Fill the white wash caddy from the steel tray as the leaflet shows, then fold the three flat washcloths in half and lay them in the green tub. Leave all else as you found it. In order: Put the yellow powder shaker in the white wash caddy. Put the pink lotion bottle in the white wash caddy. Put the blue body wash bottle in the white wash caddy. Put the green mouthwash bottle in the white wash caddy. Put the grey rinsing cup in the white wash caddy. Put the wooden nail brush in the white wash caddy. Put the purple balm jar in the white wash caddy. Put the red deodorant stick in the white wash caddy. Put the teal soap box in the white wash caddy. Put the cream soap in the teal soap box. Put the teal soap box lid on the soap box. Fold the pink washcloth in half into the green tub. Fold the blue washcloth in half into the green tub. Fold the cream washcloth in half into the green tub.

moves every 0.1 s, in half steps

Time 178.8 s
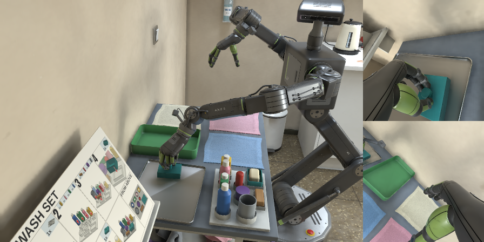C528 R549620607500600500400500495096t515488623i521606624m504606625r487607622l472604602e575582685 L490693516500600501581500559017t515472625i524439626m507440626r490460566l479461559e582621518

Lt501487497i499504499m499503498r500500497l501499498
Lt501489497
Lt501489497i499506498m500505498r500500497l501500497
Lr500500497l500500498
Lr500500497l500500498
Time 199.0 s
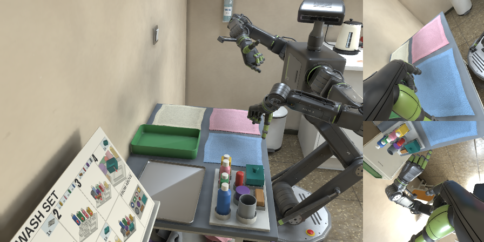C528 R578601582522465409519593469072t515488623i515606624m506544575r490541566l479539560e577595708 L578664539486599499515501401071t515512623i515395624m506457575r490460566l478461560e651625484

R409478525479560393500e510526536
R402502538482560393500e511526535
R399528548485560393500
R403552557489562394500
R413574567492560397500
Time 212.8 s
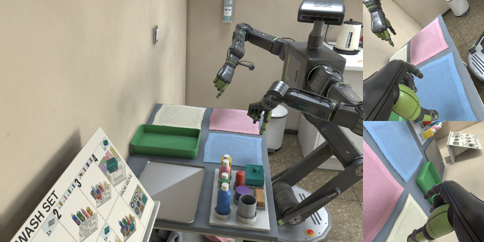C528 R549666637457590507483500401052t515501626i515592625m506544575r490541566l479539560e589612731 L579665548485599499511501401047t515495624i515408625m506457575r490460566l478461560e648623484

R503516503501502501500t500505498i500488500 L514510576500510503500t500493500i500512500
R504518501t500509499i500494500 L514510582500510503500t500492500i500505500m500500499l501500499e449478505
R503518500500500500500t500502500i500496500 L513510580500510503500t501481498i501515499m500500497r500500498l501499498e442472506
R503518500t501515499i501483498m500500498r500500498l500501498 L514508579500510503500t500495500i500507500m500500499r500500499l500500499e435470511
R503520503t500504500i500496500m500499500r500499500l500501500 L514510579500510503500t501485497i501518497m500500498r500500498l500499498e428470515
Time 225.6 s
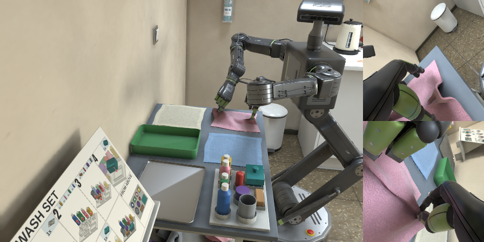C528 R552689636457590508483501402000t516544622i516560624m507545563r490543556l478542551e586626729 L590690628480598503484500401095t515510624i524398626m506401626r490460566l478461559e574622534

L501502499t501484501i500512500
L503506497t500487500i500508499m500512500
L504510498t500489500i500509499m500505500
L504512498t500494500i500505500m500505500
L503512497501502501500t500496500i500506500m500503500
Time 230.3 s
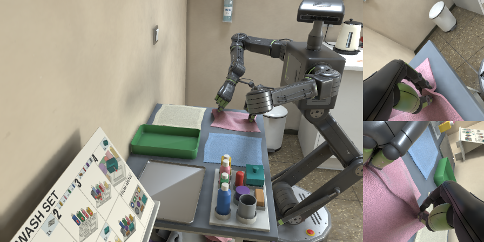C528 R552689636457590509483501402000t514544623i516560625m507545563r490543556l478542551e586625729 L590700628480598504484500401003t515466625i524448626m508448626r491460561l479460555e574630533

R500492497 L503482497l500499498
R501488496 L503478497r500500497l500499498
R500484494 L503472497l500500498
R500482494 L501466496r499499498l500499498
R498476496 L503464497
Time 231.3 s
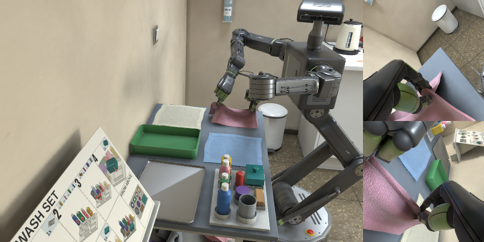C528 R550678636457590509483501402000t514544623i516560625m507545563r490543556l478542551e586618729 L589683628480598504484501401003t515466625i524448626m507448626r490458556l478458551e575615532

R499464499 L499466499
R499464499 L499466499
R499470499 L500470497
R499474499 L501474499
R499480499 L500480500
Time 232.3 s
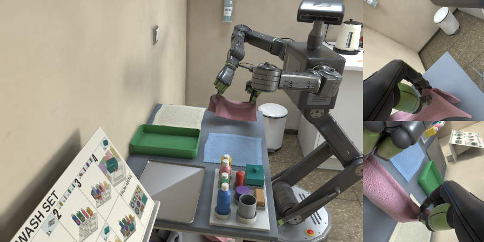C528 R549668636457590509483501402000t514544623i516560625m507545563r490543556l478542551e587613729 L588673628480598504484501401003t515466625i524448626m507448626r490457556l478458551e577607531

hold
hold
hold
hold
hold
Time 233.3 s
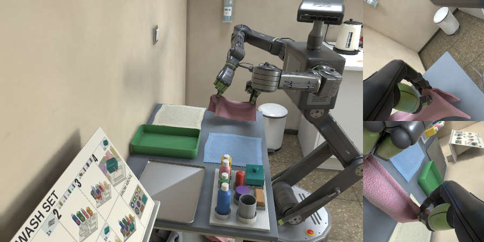C528 R549668636457590509483501402000t514544623i516560625m507545563r490543556l478542551e587613729 L588673628480598504484501401003t515466625i524448626m507448626r490457556l478458551e577607531

hold
hold
hold
hold
hold
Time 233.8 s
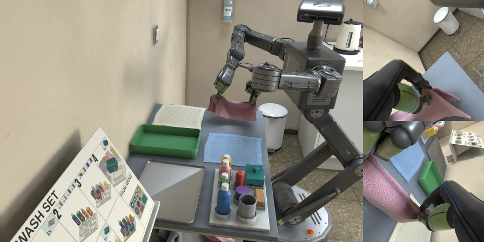C528 R549668636457590509483501402000t514544623i516560625m507545563r490543556l478542551e587613729 L588673628480598504484501401003t515466625i524448626m507448626r490457556l478458551e577607531

hold
hold
hold
R494496500 L494498500
R486496503 L486498501
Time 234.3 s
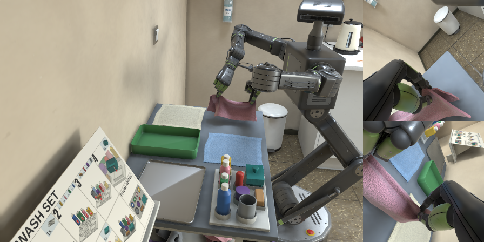C528 R548668636457590509483501402000t514544623i516560625m507545563r490543556l478542551e587613729 L587673628480598504484501401003t515466625i524448626m507448626r490457556l478458551e577607531

R476496505 L477496504
R468496505 L470496505
R459494506 L461496507
R452494507e495492493 L452496507
R445494509e494490492 L447494511
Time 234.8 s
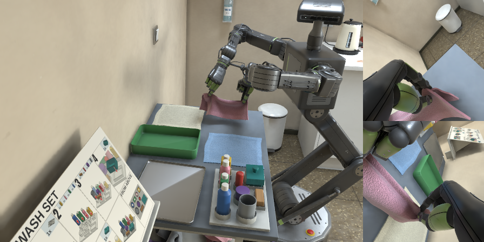C528 R537667638457590509483501402000t514544623i516560625m507545563r490543556l478542551e586612728 L577673630480598504484501401003t515466625i524448626m507448626r490457556l478458551e576606532

R441494511 L444494511
R440494512 L442494509
R441494511 L442494509e493506513
R440494509 L442494512
R440494509500502503500 L442496512
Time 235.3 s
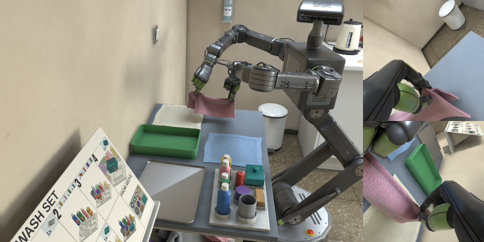C528 R520666641458590509483501402000t514544623i516560625m507545563r490543556l478542551e583612725 L560672633480598504484501401003t515466625i524448626m507448626r490457556l478458551e575608535

R441496511 L442498509
R441496511 L442498509
R441498511 L441498511
R440498509e479504472 L441498511
R440498509 L442498509
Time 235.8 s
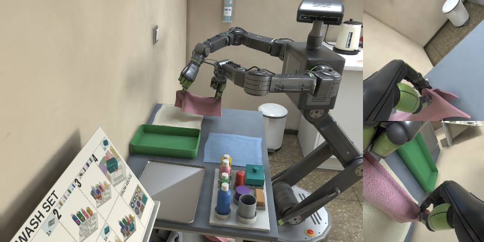C528 R504666644457590509482501402000t514544623i516560625m507545563r490543556l478542551e578615719 L544672636480598504484501401003t515466625i524448626m507448626r490457556l478458551e572614540

R440496509 L442498509e489512533
R441500511 L442498509
R442500512 L444500511
R447504511 L448506509
R452510507 L452510507
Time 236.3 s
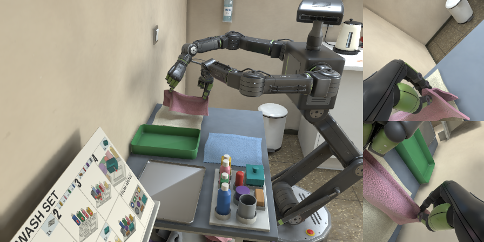C528 R488668648457590509482501402000t514544623i516560625m507545563r490543556l478542551e572619711 L528673639480598504484501401003t515466625i524448626m507448626r490457556l478458551e569619549

R461512504 L462514506
R470512503 L470512505
R479510502 L479510502
R485506502 L487506502
R494502500 L494504500
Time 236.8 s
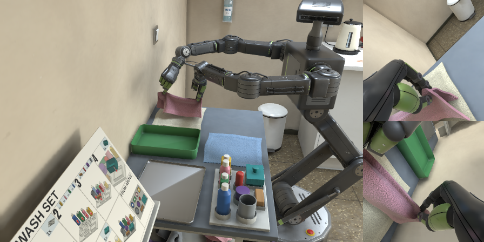C528 R480671649457590509482501402000t514544623i516560625m507545563r490543556l478542551e569623704 L521677640480598504484501401003t515466625i524448626m507448626r490457556l478458551e568623555

hold
hold
hold
hold
hold
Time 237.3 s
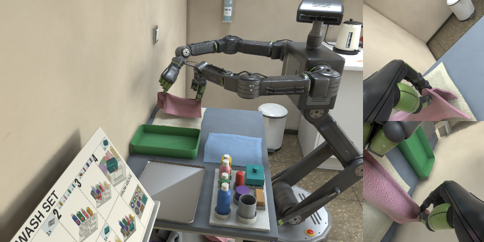C528 R480671649457590509482501402000t514544623i516560625m507545563r490543556l478542551e569623704 L521677640480598504484501401003t515466625i524448626m507448626r490457556l478458551e568623555

hold
R501504499 L503504497
R501510499 L503510497
R503508497 L503510497
hold
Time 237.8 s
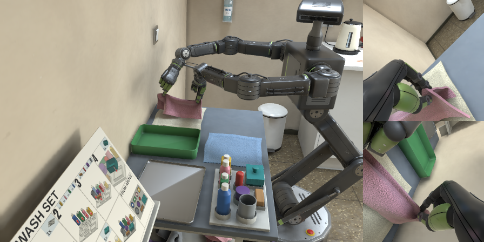C528 R480673649457590509482501402000t514544623i516560625m507545563r490543556l478542551e569624704 L521679640480598504484501401003t515466625i524448626m507448626r490457556l478458551e568625555

R503498497
hold
hold
hold
hold
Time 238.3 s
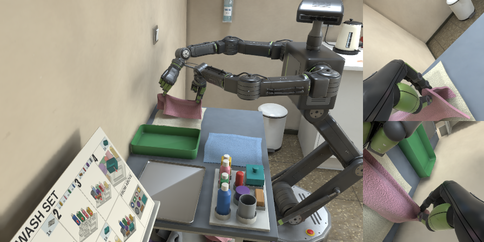C528 R480673649457590509482501402000t514544623i516560625m507545563r490543556l478542551e569624704 L521679640480598504484501401003t515466625i524448626m507448626r490457556l478458551e568625555

hold
hold
hold
B502506500
B504517500
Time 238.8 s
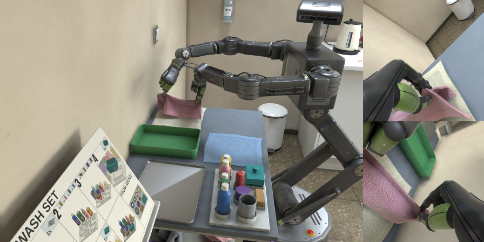C528 R480673648457590508482501402000t514544623i516560625m507545563r490543556l478542551e569624703 L521679639479598503484500401003t515466625i524448626m507448626r490457556l478458551e568625554

R501496493501500499500 B507530500
R501496487 B509542501
B512551501
B513558501
B514561501
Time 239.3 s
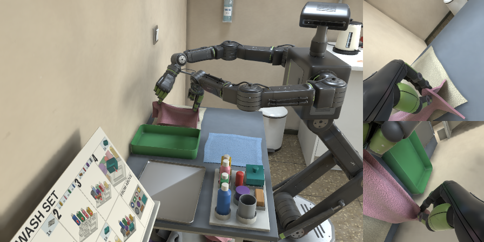C528 R475673620458590509483502402000t514544623i516560625m507545563r490543556l478542551e564624679 L516679612480598504484501401003t515466625i524448626m507448626r490457556l478458551e564625530

B514563501
B515562501
B514559501
B512553501
B510545501
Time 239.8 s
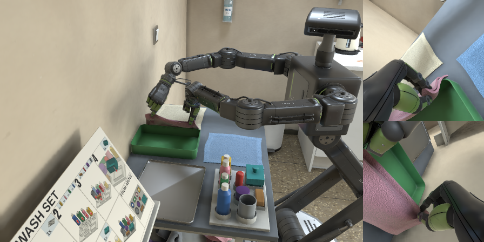C528 R469673588458590509483502402000t514544623i516560625m507545563r490543556l478542551e558624647 L510679580480598504484501401003t515466625i524448626m507448626r490457556l478458551e559625498

L504496504 B508534501
B505523500
B502510500
hold
hold
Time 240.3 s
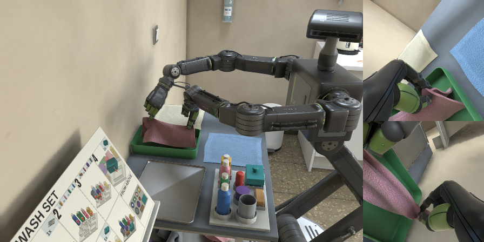C528 R468673580457590509483501401000t514544623i516560625m507545563r490543556l478542551e556624636 L509679572480598504484501401003t515466625i524448626m507448626r490457556l478458551e557625487

hold
hold
hold
hold
hold
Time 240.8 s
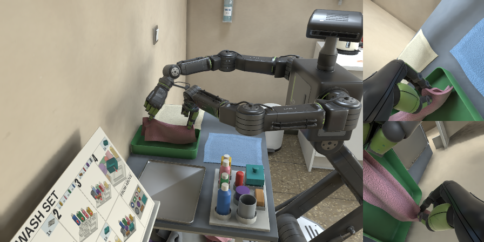C528 R468673580458590509483502401000t514544623i516560625m507545563r490543556l478542551e556624636 L509679572480598504485501401003t515466625i524448626m507448626r490457556l478458551e557625487

hold
hold
hold
hold
hold
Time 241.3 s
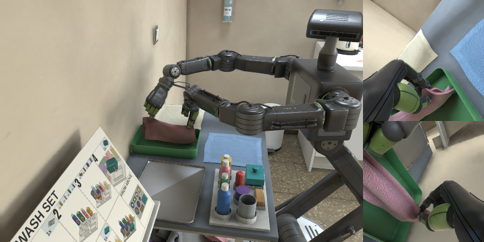C528 R468673580458590509483501401000t514544623i516560625m507545563r490543556l478542551e556624636 L509679572480598504484501401003t515466625i524448626m507448626r490457556l478458551e557625487

hold
hold
hold
hold
hold
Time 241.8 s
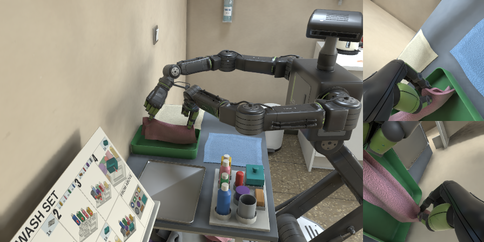C528 R468673580458590509483501401000t514544623i516560625m507545563r490543556l478542551e556624636 L509679572480598504484501401003t515466625i524448626m507448626r490457556l478458551e557625487

hold
hold
hold
hold
R504496504
R505496507 L503496500
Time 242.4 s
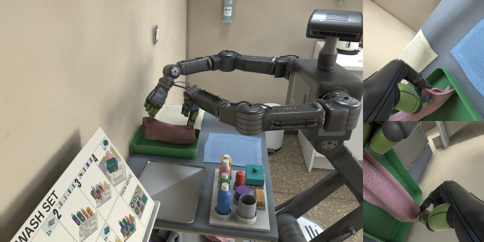C528 R468673581458590509483501401000t514544623i516560625m507545563r490543556l478542551e556624636 L509679572480598504484501401003t515466625i524448626m507448626r490457556l478458551e557625487

R507496510
R509496514 L504496501
R511494521
R512494522 L503498503
R512494522
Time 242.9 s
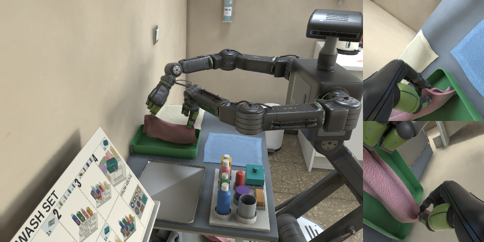C528 R470672585457590509483501401000t514544623i516560625m507545563r490543556l478542551e558624641 L509679573480598504484501401003t515466625i524448626m507448626r490457556l478458551e557625488

R511496521 L504496501
R511496521 L503496500
R509496517
R508496512 L503498500
R505496507
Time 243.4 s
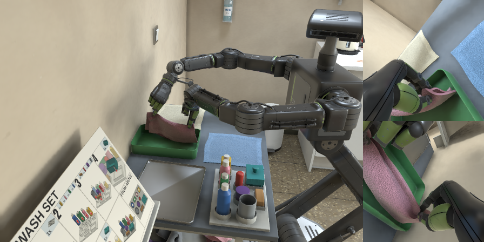C528 R472672591457590509483501401000t514544623i516560625m507545563r490543556l478542551e561624645 L509678574480598504484501401003t515466625i524448626m507448626r490457556l478458551e557625488

R504496501
hold
hold
hold
hold
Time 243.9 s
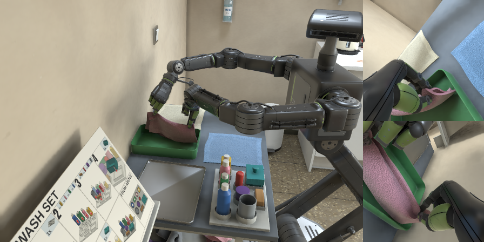C528 R472672591457590509483501401000t514544623i516560625m507545563r490543556l478542551e561624645 L509678574480598504484501401003t515466625i524448626m507448626r490457556l478458551e557625489

hold
L504496498
hold
hold
hold
R501500496
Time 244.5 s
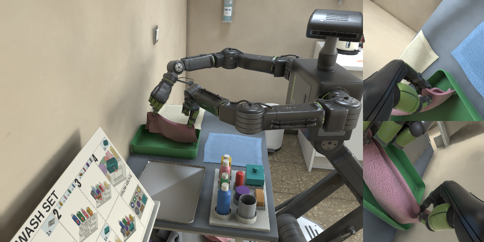C528 R472672591457590509483501401000t514544623i516560625m507545563r490543556l478542551e561624645 L510678574480598504484501401003t515466625i524448626m507448626r490457556l478458551e557624488

R501502493 L501498496
R500504489 L501500493
R497506486 L500502492
R497510483 L500502489
R496512480 L500504489
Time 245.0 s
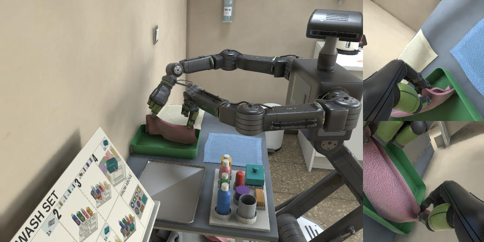C528 R471674588457590509483501401000t514544623i516560625m507545563r490543556l478542551e560625643 L509679572480598504485501401003t515466625i524448626m507448626r490457556l478458551e557625487

R496512477 L501506487
R496512475 L501508487
R498510476 L501510487
R498510476 L501510487
R496512477 L499510486
